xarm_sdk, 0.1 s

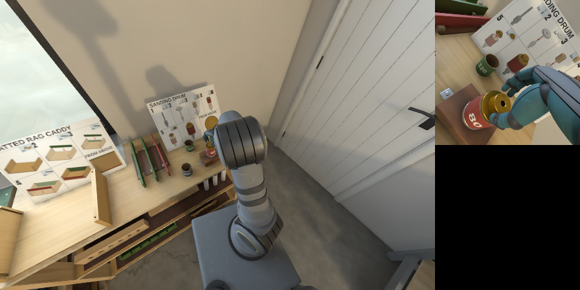R 502 11 139, 1 0 -100, 92 40 1, 40, tips 13 13 104, 20 66 105, 5 66 105. Base. Camera 13 134 726, 61 -20 -77, -32 -95 0
arm.set_servo_cartesian([502.4, 11.4, 139.3, 179.7, 0.1, 113.3])
arm.set_gripper_position(421)
arm.move_thumb(12.5, 13.1, 104.1)
arm.move_index(20.0, 65.7, 105.0)
arm.move_middle(5.0, 65.6, 104.9)
base.move(0.0, 0.0, 0.0)

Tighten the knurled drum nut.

arm.set_servo_cartesian([502.2, 11.8, 140.1, 179.7, 0.1, 113.2])
arm.set_gripper_position(357)
arm.move_thumb(12.5, 17.1, 104.1)
arm.move_index(20.0, 61.7, 105.0)
arm.move_middle(5.0, 62.6, 104.9)
